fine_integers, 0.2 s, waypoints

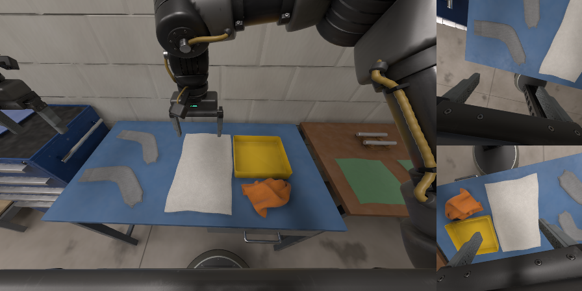R 454 57 1216, 0 0 -100, 0 100 0, 110. L 420 473 1261, 0 0 -100, 0 -100 0, 110. Base. Head 0 48. Camera 129 0 1516, 67 0 -74, 0 -100 0
45360,5734,121638,2,-31412,4,11000,42007,47336,126093,31413,0,-5,11000,0,0,0,-14,8370

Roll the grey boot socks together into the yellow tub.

45362,5737,121637,2,-31414,2,11000,41917,47776,126069,31322,-273,130,11000,-1,0,-4,-9,8370
